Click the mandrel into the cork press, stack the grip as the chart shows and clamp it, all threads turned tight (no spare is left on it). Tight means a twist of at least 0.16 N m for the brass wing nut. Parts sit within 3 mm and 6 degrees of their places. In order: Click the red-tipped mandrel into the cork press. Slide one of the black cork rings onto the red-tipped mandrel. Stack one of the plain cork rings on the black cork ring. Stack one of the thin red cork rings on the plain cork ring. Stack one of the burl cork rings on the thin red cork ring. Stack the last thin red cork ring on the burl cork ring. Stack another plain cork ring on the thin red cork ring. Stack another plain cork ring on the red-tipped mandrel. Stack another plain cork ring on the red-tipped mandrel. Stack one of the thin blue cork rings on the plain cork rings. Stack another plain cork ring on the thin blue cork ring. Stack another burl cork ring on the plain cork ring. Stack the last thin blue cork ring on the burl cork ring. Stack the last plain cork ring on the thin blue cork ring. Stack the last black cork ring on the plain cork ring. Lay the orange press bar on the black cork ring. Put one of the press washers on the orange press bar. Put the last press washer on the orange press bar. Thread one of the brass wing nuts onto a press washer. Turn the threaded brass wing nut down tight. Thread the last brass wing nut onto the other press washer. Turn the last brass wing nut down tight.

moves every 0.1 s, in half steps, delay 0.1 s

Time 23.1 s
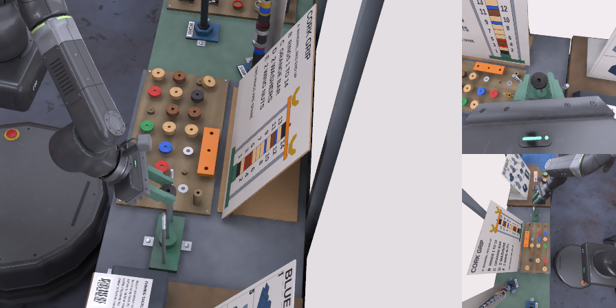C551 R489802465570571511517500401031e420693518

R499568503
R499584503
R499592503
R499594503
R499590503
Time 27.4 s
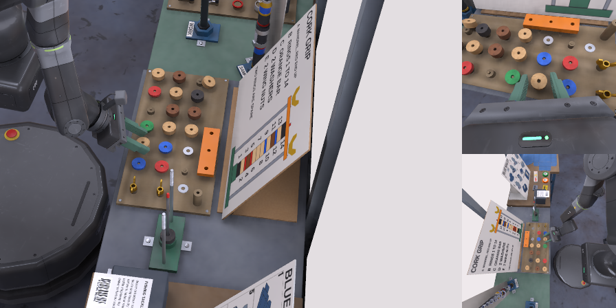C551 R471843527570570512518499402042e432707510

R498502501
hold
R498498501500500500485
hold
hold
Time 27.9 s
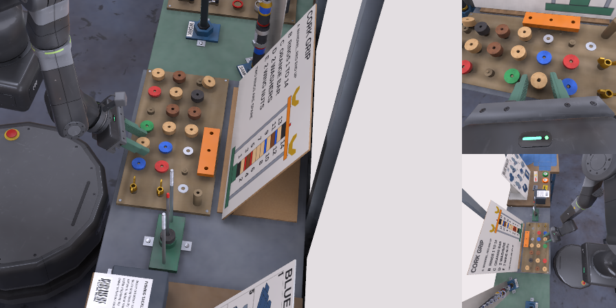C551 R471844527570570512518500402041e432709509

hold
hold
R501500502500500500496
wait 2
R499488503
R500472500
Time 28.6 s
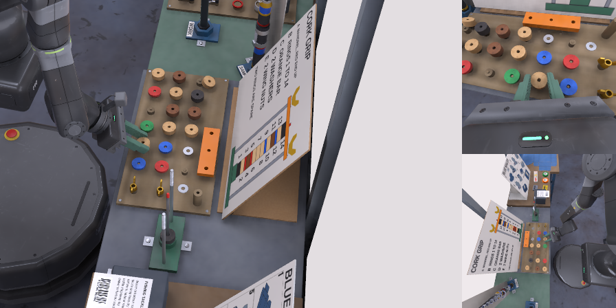C551 R471844527570570512518500402030e433709509

R502448487
R503432470
R508430447
R512436430
R515442419
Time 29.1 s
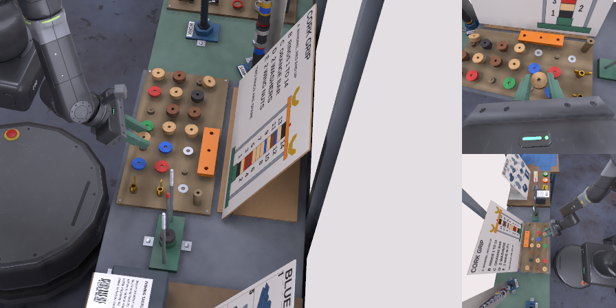C551 R473829518570570512518500402030e425695519

R515444415
R515446415
R515448415
R515448415
R516448416500502500500
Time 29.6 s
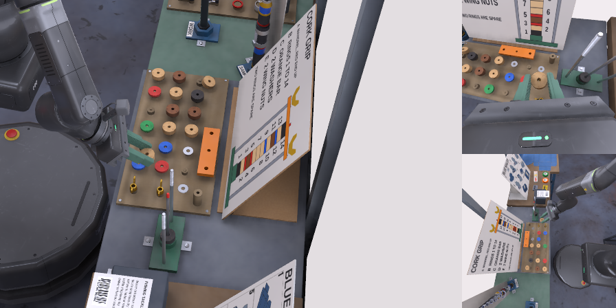C551 R477814495570570513518500402030e418688524

R516448416
R516446416
R522448415
R530452422
R542466441
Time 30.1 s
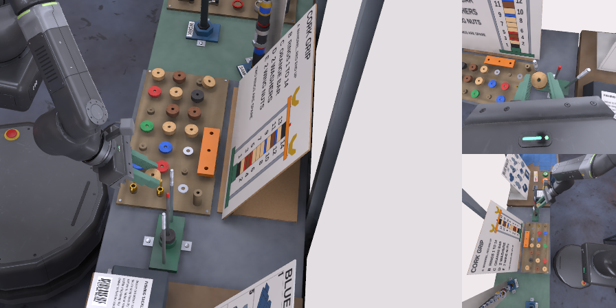C551 R482801472570571512517500401030e416688522

R546478464
R533488485
hold
hold
hold
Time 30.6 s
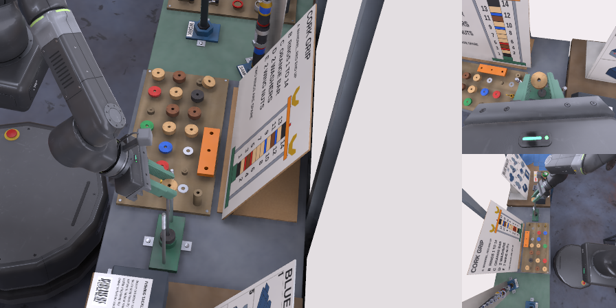C551 R490797465570570512517500401030e419691520

R496508500
R494518501
R496522500
R497524502
R499540503
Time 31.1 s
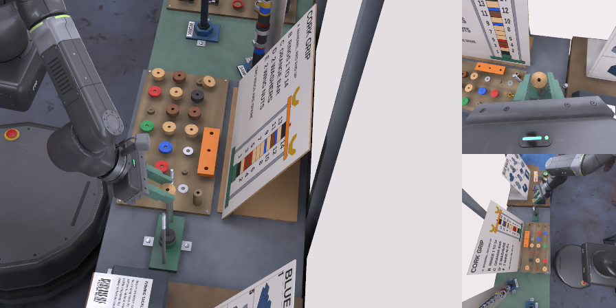C551 R489801464570570512517500401030e419692519

R499564503
R498586501
R499600503
R499608503
R498604501
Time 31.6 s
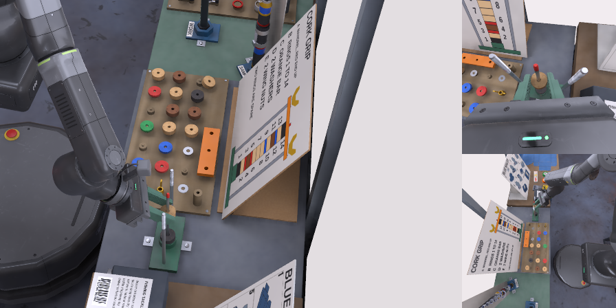C551 R489822464570570512517500401030e424702510

R498582501
R498554504498500501512
R497526502
hold
hold
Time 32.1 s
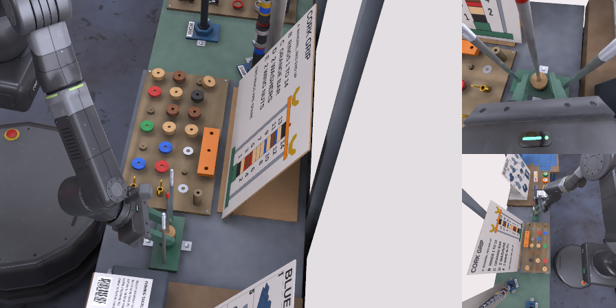C551 R489838464570571512517500401042e429715501

R499498503
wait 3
R481496500
R462492499
R445486516
R442482543
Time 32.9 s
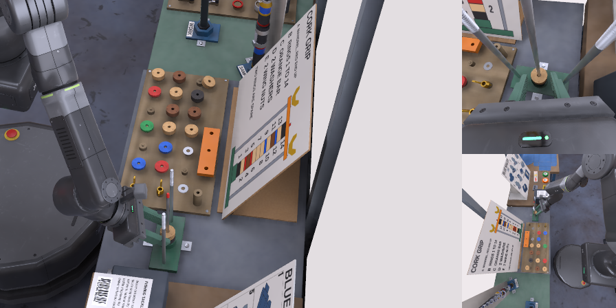C551 R485838464570571512517500401042e427714501

R464482577
R494484601
R512488614
R514490615502500499500
R516494614
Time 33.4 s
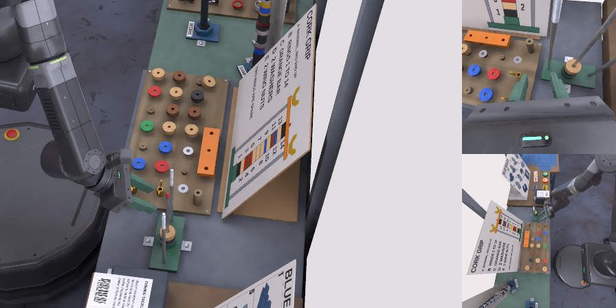C551 R479834485570571511517499401042e425704509

R516502609
R513518592
R509530571
R505522539
R499508514
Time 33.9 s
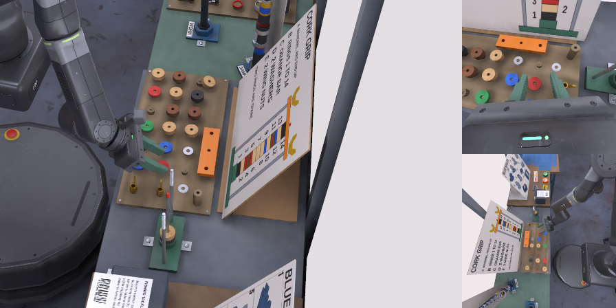C551 R483837510570571511517500401042e432702516

hold
hold
R499510503
R499522503
R499524503
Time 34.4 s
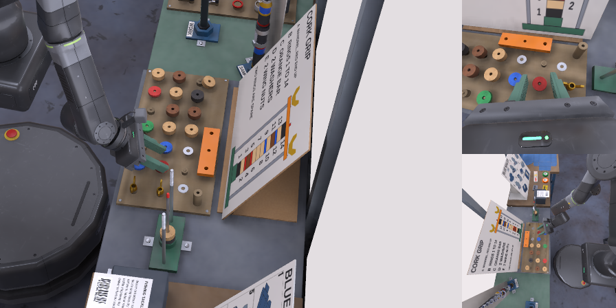C551 R483839512570570512517500401042e433704515

R498518501
R497512502
R497506502
R499502503
hold
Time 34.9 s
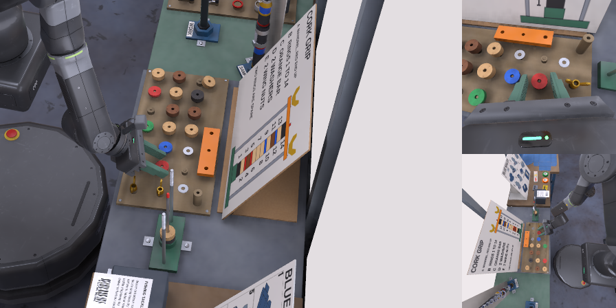C551 R483844512570570512517500401042e435708511

R498498501500500500485
R498498501
hold
hold
hold
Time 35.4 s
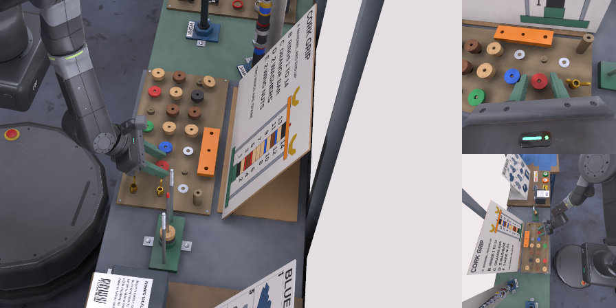C551 R483844512570570512517500401042e435708511

hold
hold
R498498501500500500496
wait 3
R499488503
R498472501
R497448490
